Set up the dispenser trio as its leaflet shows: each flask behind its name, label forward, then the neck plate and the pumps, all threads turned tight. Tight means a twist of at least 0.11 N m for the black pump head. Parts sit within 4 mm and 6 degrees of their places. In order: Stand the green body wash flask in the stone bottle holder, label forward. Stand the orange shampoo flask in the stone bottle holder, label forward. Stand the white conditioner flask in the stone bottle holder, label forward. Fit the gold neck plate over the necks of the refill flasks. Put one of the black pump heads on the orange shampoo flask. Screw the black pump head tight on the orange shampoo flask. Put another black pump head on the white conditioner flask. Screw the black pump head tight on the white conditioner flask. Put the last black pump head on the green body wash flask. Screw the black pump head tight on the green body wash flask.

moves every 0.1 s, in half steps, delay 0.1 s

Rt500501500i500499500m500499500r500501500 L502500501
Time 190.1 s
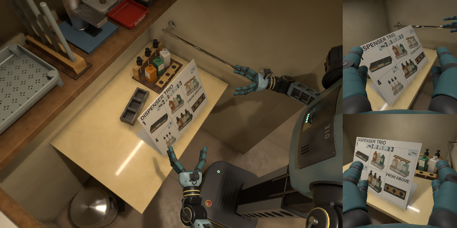C564 R587708400401507514515501599112t519434631i519566631m481566631r481434631e674668333 L523699309495507600599514504112t519566631i519434631m481434631r481566631e558656197

R488478511509502501500t500512500i500488500m500488500r500512500
R466444525523506501500
R447414539537510503500t500511499i500489499m500489499r500511499
R439398543544512503500t500511499i500490499m500490499r500510499
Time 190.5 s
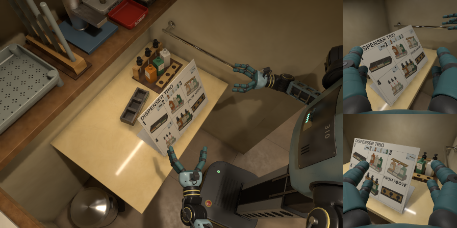C564 R584703402402506516516495599094t519445631i519555632m481555632r481445632e673668333 L523699309495507600599514504112t519566631i519434631m481434631r481566631e558656197

R439394543545512504500t500512500i500489500m500489500r500511500
R444392544545512504500t500512500i500488500m500488500r500512500
R448394542545512504500t500506500i500490500m500490500r500510500
R451396540547512505500t500504500i500495500m500495500r500505500e479522527
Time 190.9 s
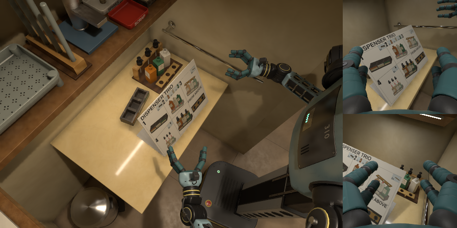C564 R574686409403499523522470593067t519459631i519543631m481543631r481457631e670671334 L523699309495507600599513504112t519566631i519434631m481434631r481566631e558656197

R455398537547514505500e478522529
R459400535547514505500t500508500i500491500m500491500r500509500
R463402533545514504500t500501500i500498500m500498500r500502500
R467404531545512504500
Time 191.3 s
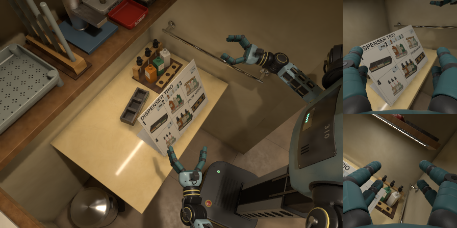C564 R566669416405490529529448580055t519465631i519536631m481536631r481464631e667674339 L523699310495507600599513504112t519566631i519434631m481434631r481566631e558656197

R471406529545512504500
R475406526547512505500
R479408524547512505500
R483410522547514505500
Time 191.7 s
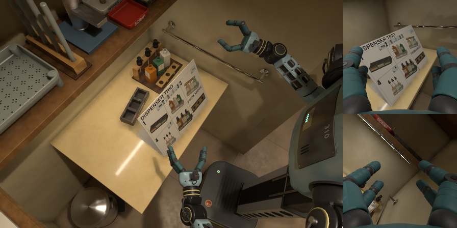C564 R561654420407481531535430562059t519462631i519537631m481537631r481463631e663678346 L523699310495507600599513504112t519566631i519434631m481434631r481566631e558656197

R489428517535510505500
R494456508522506503500
hold
hold
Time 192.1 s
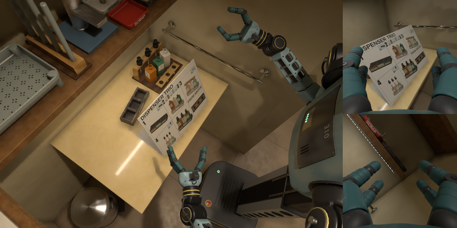C564 R559643423409473531539420545059t519462631i519538631m481538631r481463631e658680351 L523699310495507600599513504112t519566631i519434631m481434631r481566631e558656197

R503498499
hold
R503500499
R503508499e504506501 L501506498e500508500
R503522499e504520501 L501520498e500520500
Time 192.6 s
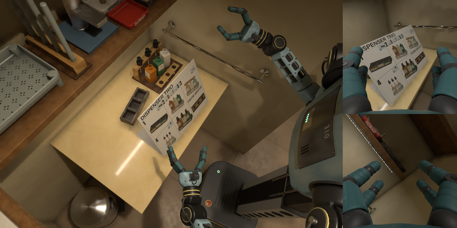C564 R559643423409473531540420545059t519462631i519538631m481538631r481462631e658680351 L523699310495507600599513504112t519566631i519434631m481434631r481566631e558656197

R503538499e502536501 L503538499e500538500
R503554499e498550496 L503552499e501552503
R503564499e496556492 L503562499e501560503
R503564499e496558492 L503564499e501560503
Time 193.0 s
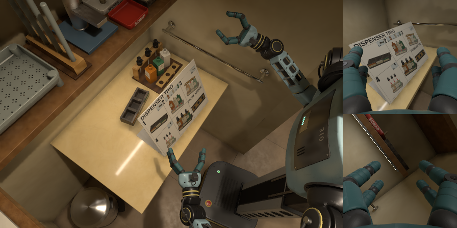C564 R559649423409473531540420545059t519462631i519538631m481538631r481462631e658685351 L523705309495507600599513504112t519566631i519434631m481434631r481566631e558661197

R503560499e498556496 L503560499e501558503
R503554499e498554499 L503556499e500556500
R503554499e500554500 L501554498e500554500
R503552499e500554500 L501554498e500554500
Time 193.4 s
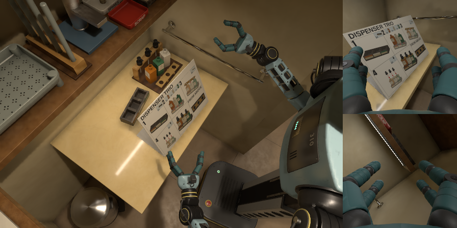C564 R559659423409473531540420545059t519462631i519538631m481538631r481463631e657694350 L523715309495507600599513504112t519566631i519434631m481434631r481566631e558671198

R503552499e502554501 L500552500e500554500
R503552499e502554501 L502552501e500554500
R503552499e502554501 L503552499e500554500
R503552499e500554500 L503552499e500554500
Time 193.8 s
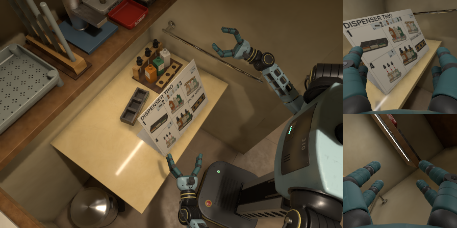C564 R559668423409473531540420545059t519462631i519538631m481538631r481462631e657703350 L523724310495507600599513504112t519566631i519434631m481434631r481566631e558680198

R503550499e502554501 L503550499e499552497
R503540499e508552510 L503540499e499548494
R503526499e508538510 L503526499e499532494
Re504520508
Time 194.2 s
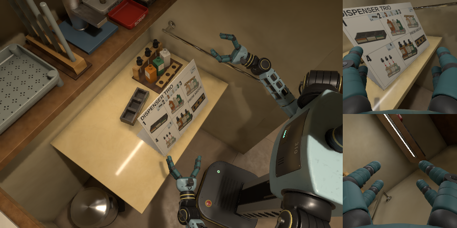C564 R559676423409473531540420545059t519462631i519538631m481538631r481462631e657712351 L523732309495507600599513504112t519566631i519434631m481434631r481566631e558688198

hold
hold
hold
B503502499
B511506496
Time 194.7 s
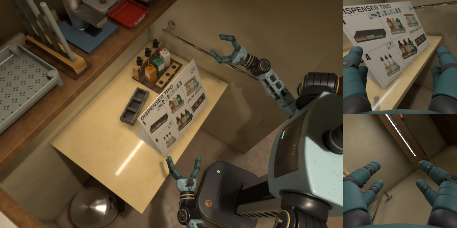C564 R559677423409473531540420545059t519462631i519538631m481538631r481462631e658714352 L523733309495507600599513504112t519566631i519434631m481434631r481566631e558690197

R498500499 B522512493
B533517489
B542522487
B550526484
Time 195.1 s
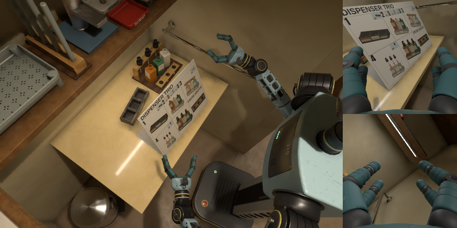C564 R554676424410472533541420544059t519462631i519538631m481538631r481463631e650714350 L516732311496507600599514503112t519566631i519434631m481434631r481566631e548690198

B556530482
L498500499 B560531480
R500500500 B561532480
B561532481
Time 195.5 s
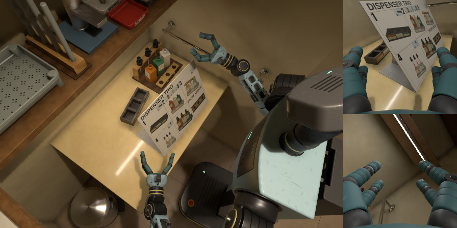C564 R534677425411472537543420542059t519462631i519538631m481538631r481463631e628714347 L491733314501507600599514498112t519566631i519434631m481434631r481566631e518690200

B558531481
B554528483
B548525485
B540521487
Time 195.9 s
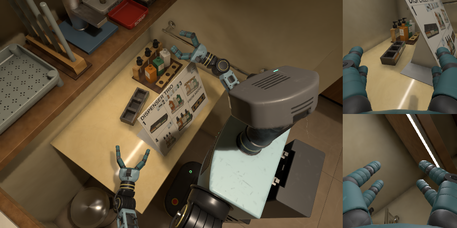C564 R514677428413473542545420540059t519462631i519538631m481538631r481462631e604714345 L464733320507507600599513492112t519566631i519434631m481434631r481566631e486690204

B530516490
B519510493
B509505497
hold
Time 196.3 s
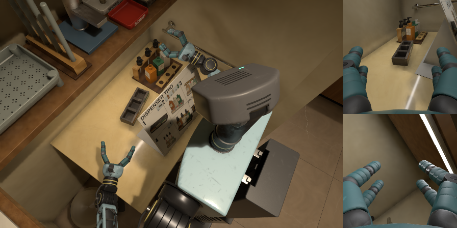C564 R503677430415473545546420538059t519462631i519538631m481538631r481462631e591714344 L450733323510507599599513489112t519566631i519434631m481434631r481566631e468690207

hold
hold
hold
hold
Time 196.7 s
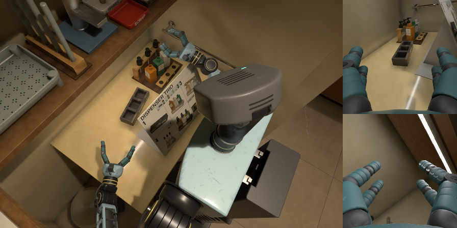C564 R504677430415472545546420538059t519462631i519538631m481538631r481462631e590714344 L451733323510507599598514489112t519566631i519434631m481434631r481566631e468690207

hold
hold
hold
R496524518492494489500
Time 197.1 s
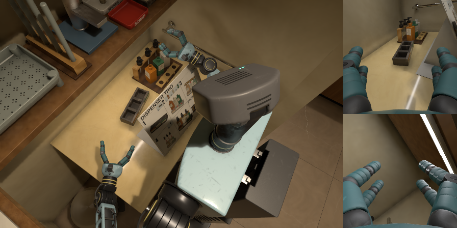C564 R503677430415473545546420538059t519462631i519538631m481538631r481463631e590714345 L450733324510507599598513489112t519566631i519434631m481434631r481566631e467690207

R487550536484488477500
R485564550479482466500
R489562552477482460500
R491554547478484457500
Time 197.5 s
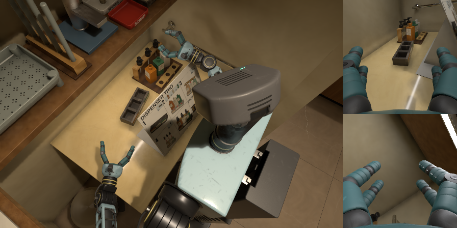C564 R501683434410484541536419546059t519462631i519538631m481538631r481462631e594712353 L450733323510507599598513489112t519566631i519434631m481434631r481566631e467690207

R493544539482486454500
R494538531486488454500
R494532526487490452500
R495528524490492451500
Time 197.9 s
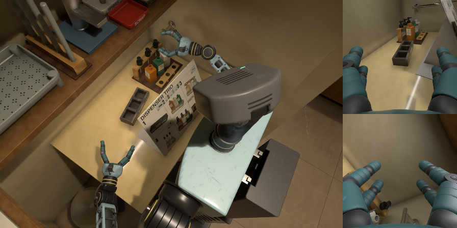C564 R499692441406510533511419557059t519462631i519538631m481538631r481462631e601705369 L450733324510507599598513489112t519566631i519434631m481434631r481566631e467690207

R494526522490492451500
R496526518493494450500
R495524515494494451500
R494526513495496449500
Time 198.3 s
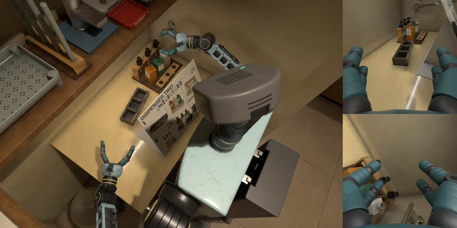C564 R498698445411537527486422562059t519462631i519538631m481538631r481462631e603697383 L450733324510507599598513489112t519566631i519434631m481434631r481566631e467690207

R495526511495498449500
R495530511497500450500
R493532510497502450500
R493536510497502450500
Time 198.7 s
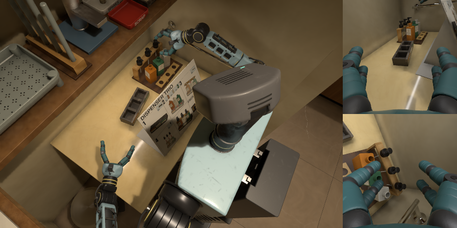C564 R497703447425561524464431563059t519462631i519538631m481538631r481462631e602688395 L450733324510507599598514489112t519566631i519434631m481434631r481566631e468690207

R491538509497504450500
R492542512497504450500
R494546513499506451500
R495550515499508451500
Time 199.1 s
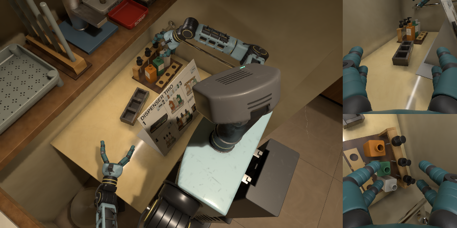C564 R495710449445580524448445565059t519462631i519538631m481538631r481462631e595676406 L450733324510507599598514489112t519566631i519434631m481434631r481566631e468690207

R491554514499508451500
R486558511499508451500
R481562511499510451500
R480566510499510451500
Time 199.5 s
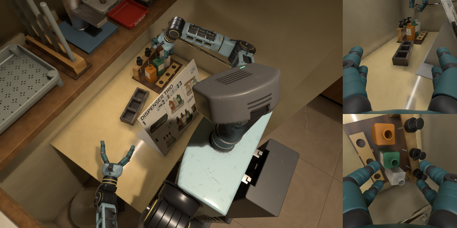C564 R495719452471592525438462568059t519462631i519538631m481538631r481462631e582678411 L450733324510507599598514489112t519566631i519434631m481434631r481566631e468690207

R480566510497512454500
R486548507500508467500
R491528500
hold
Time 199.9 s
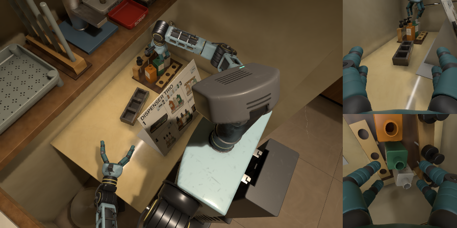C564 R492730455496597524434480573059t519462631i519538631m481538631r481462631e564682410 L450733324510507599599513489112t519566631i519434631m481434631r481566631e468690207

R502502496501500498500
hold
hold
hold
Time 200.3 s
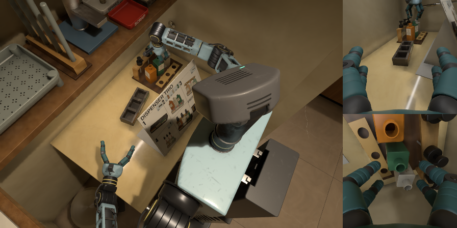C564 R492731455500597525434481573059t519462631i519538631m481538631r481462631e562683410 L450733324510507599598514489112t519566631i519434631m481434631r481566631e468690207

hold
R502498496
hold
hold
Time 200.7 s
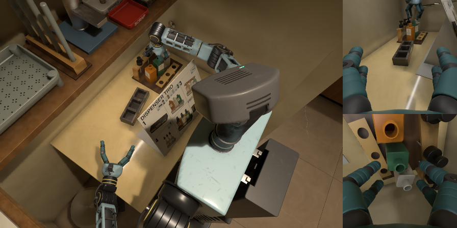C564 R492731455500597525434481573059t519462631i519538631m481538631r481462631e562683410 L450733324510507599598513489112t519566631i519434631m481434631r481566631e468690207

R502498496
hold
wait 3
Re504480511
Re508458521
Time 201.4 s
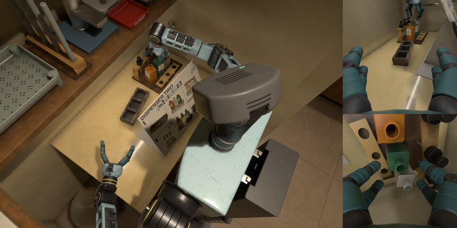C564 R492731454500597525434481573059t519462631i519538631m481538631r481462631e562683410 L450733324510507599598513489112t519566631i519434631m481434631r481566631e468690207

Re511442527
Re510438527
Re504436524
Re502442519
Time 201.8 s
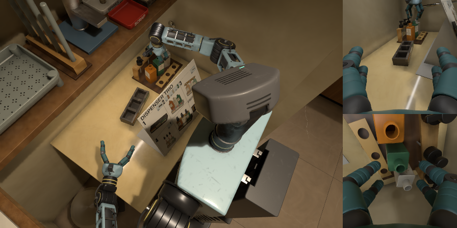C564 R492731454500597525434481572059t519462631i519538631m481538631r481462631e564675414 L450733324510507599598513489112t519566631i519434631m481434631r481566631e468690207

Re497444516
Re496444514
Re492444512
Re491446509
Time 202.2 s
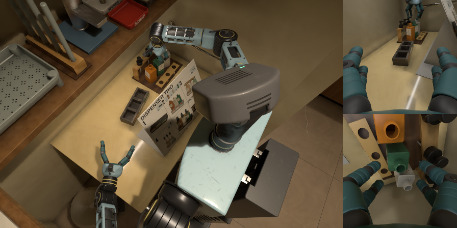C564 R492731454500597525434481573059t519462631i519538631m481538631r481462631e564666417 L450733324510507599598513489112t519566631i519434631m481434631r481566631e468690207

Re488450507
hold
hold
hold
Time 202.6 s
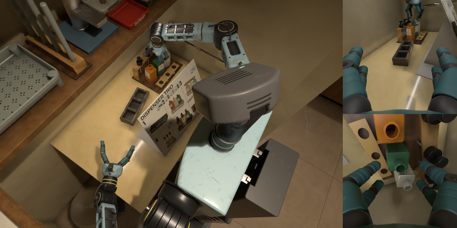C564 R492731454500597525434481573059t519462631i519538631m481538631r481462631e563658418 L450733324510507599598513489112t519566631i519434631m481434631r481566631e468690207

hold
hold
R502526505
R502554510499502502500
R502578514
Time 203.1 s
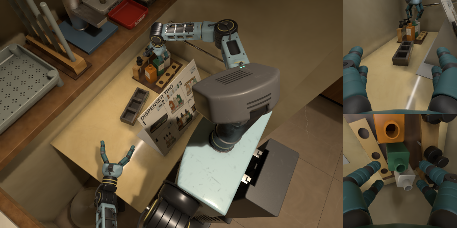C564 R492732455500597525434481573059t519462631i519538631m481538631r481462631e562657418 L450733324510507599598513489112t519566631i519434631m481434631r481566631e468690207

R502584514
R503576508
R503564504t500506500i500494500m500494500r500506500
R503542499t500502500i500497500m500497500r500503500
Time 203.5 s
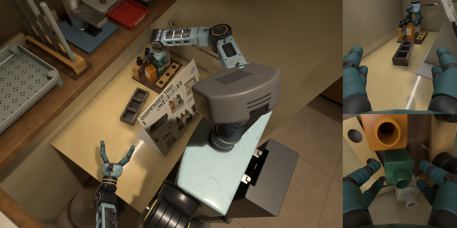C564 R492745457500597524435482574059t519462631i519538631m481538631r481462631e558663417 L450733324510507599598513489112t519566631i519434631m481434631r481566631e468690207

R501526498t500505499i500492499m500492499r500508499
Rt500505500i500495500m500495500r500505500
Ri500495500m500495500r500505500
Rt500501500i500498500m500498500r500502500
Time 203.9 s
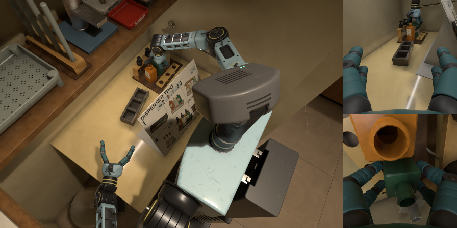C564 R492751457499597524435481573048t519468631i519532631m481532631r481468631e557665416 L450733324510507599598514489112t519566631i519434631m481434631r481566631e468690207

Rt500503500i500492499m500492499r500507499
Rt500507499i500487498m500487498r500512498
Rt500508498i500485497m500485497r500514497
R506490496i500486497m500486497
R512472493e514480507
R528446478t500508499
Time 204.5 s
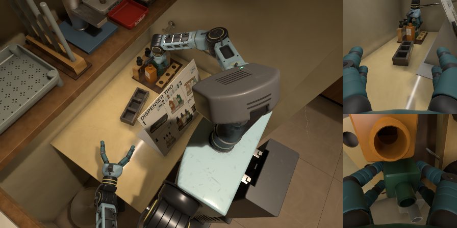C564 R492751457499597524435481573046t519469630i519531631m481531631r481469631e557665416 L450733324510507599598513489112t519566631i519434631m481434631r481566631e468690207

R554424457500498500500
R568416435500494500500
R571422420498488499500
R547440409498480499500
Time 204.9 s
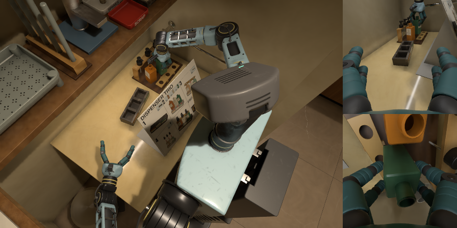C564 R499741452499597525434480573046t519469631i519531631m481531631r481469631e568659418 L450733324510507599598513489112t519566631i519434631m481434631r481566631e468690207

R513462398498468499500
R471480389499462497500
R436488386499460497500
R408494390498462499500e423506508
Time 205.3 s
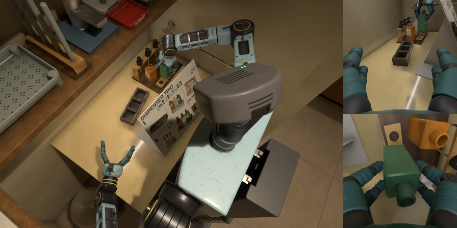C564 R503733437495597525424480562046t519469631i519531631m481531631r481469631e578656417 L450733324510507599598514489112t519566631i519434631m481434631r481566631e468690207

R392498401498466499500
R380504412500470500500
R372510424500474500500
R383522438502478501500
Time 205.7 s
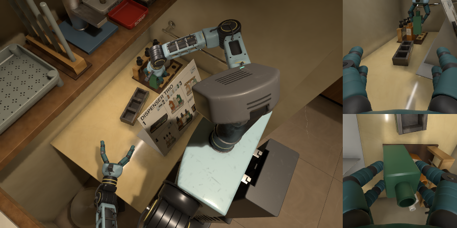C564 R486733420491597523413481546046t519469631i519531631m481531631r481469631e564658418 L450733324510507599598513489112t519566631i519434631m481434631r481566631e468690207

R409536455501482503500
R441536470501486503500
R472526485
hold
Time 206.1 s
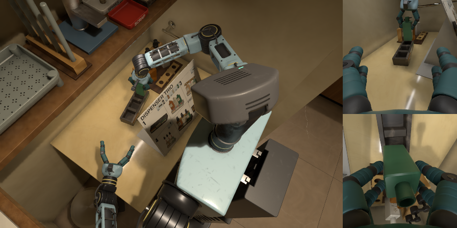C564 R469738412489597522408482536046t519469631i519531631m481531631r481469631e547662415 L450733324510507599599513489112t519566631i519434631m481434631r481566631e468690207

hold
hold
hold
hold
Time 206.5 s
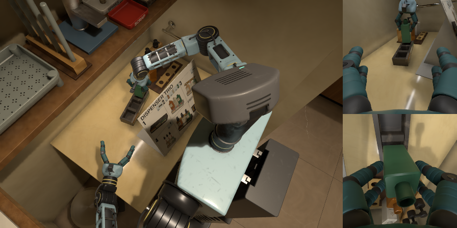C564 R468739411488597522408481534046t519469631i519531631m481531631r481469631e546663414 L450733324510507599598513489112t519566631i519434631m481434631r481566631e468690207

hold
R504498502
hold
hold
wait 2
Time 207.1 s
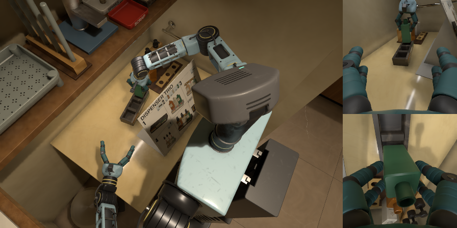C564 R468739411488597522408481534046t519469631i519531631m481531631r481469631e546662414 L450733324510507599598513489112t519566631i519434631m481434631r481566631e468690207

R499504497498500499500
R497512496
R497524496499500497500
R500532500
R500542500
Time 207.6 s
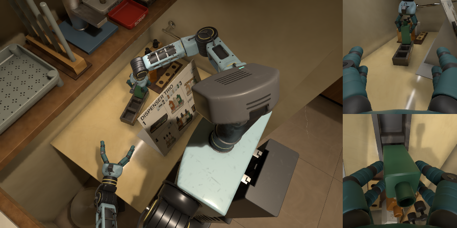C564 R467742411489597521408482534046t519469631i519531631m481531631r481469631e545663414 L450733324510507599598513489112t519566631i519434631m481434631r481566631e468690207

R503546499e488514492
R503536499
hold
hold
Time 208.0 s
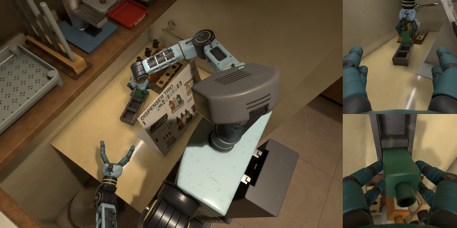C564 R467749411489597521408482534046t519469631i519531631m481531631r481469631e543666413 L450733324510507599598513489112t519566631i519434631m481434631r481566631e468690207

hold
hold
R503502499
R503504499t500506499i500490498m500490498r500510498
R503506499t500502500i500497500m500497500r500503500
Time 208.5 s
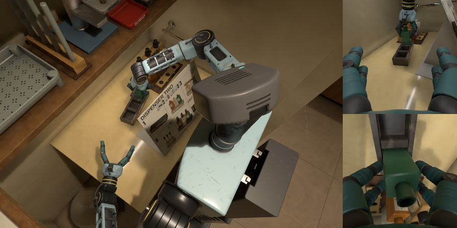C564 R467749411489597521408482534046t519469631i519531631m481531631r481469631e543666413 L450733324510507599598513489112t519566631i519434631m481434631r481566631e468690207

R503506499t500499500i500501500m500501500r500499500
Rt500497500i500503500m500503500r500497500
R503494499t500495500i500505500m500505500r500495500
R503462499t500493500i500508500m500508500r500493500
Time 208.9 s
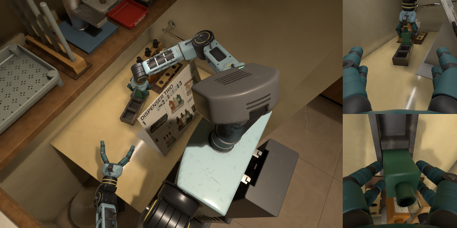C564 R467750411489597521408482534051t519466631i519533631m481533631r481466631e543667412 L450733324510507599598513489112t519566631i519434631m481434631r481566631e468690207

R504430500499502502500t500496500i500506500m500506500r500495500
R511424510500512509500i500503500m500503500
R521438521499524515500t500499500i500501500m500501500
R533460533501534522500
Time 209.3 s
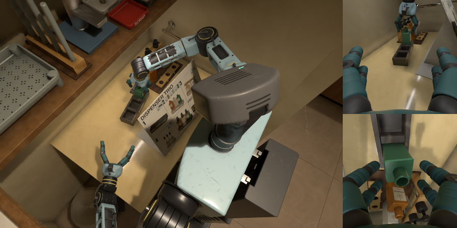C564 R468741412487597522409480537061t519461631i519539631m481539631r481461631e545663414 L450733324510507599598513489112t519566631i519434631m481434631r481566631e468690207

R539474543499538526500
R543482545498540528500
R541488544497540530500
R536490537496540527500
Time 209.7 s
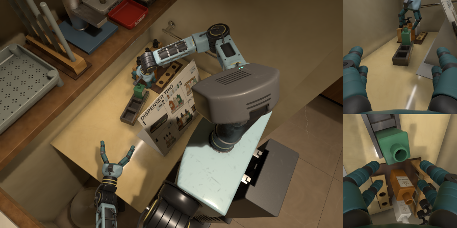C564 R474736419478594525423468555062t519460631i519539631m481539631r481461631e556662417 L450733324510507599598513489112t519566631i519434631m481434631r481566631e468690207

R532492531494542526500
R524492524492542523500e537492502
R519492520490542522500
R516492518489544519500
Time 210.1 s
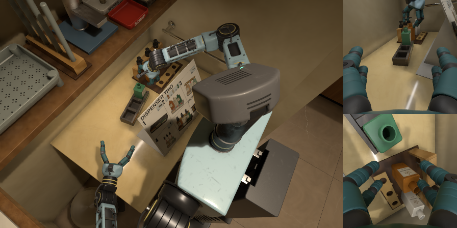C564 R478735424471592528444460572062t519460631i519539631m481539631r481461631e566661418 L450733324510507599598513489112t519566631i519434631m481434631r481566631e468690207

R514494513487544518500
R513496510486544516500
R509494509486544516500
R507494508486544516500
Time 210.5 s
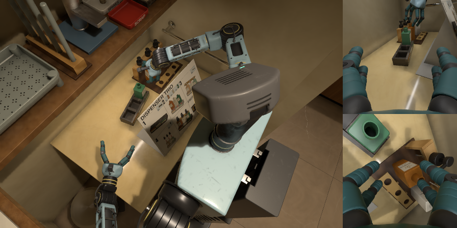C564 R480734426469591528467462586062t519460631i519539631m481539631r481461631e570660418 L450733324510507599598513489112t519566631i519434631m481434631r481566631e468690207

R506496505486544516500
R505496504486544516500
R505494504486544516500
R504494506484546515500
